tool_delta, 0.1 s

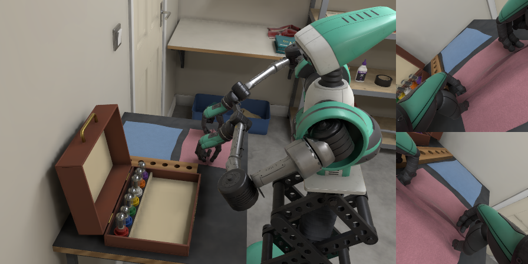R 111 916 1465, -2 100 1, -100 -2 3, 25, tips 15 15 125, 24 60 125, 6 51 126, -10 40 66, -22 39 60. L 97 917 1276, -1 100 1, 98 1 -22, 10, tips 15 -31 123, 23 -53 125, 6 -60 124, -10 -40 65, -21 -39 58. Base. Camera 931, 3 53 85, 100 -6 0

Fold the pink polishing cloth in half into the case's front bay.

R500498502501500500475t501523496i499492498m499492495r500500497l501500497 L500501500500500500507t500505501i500496501m500503501r500500501l500500501 B500500500
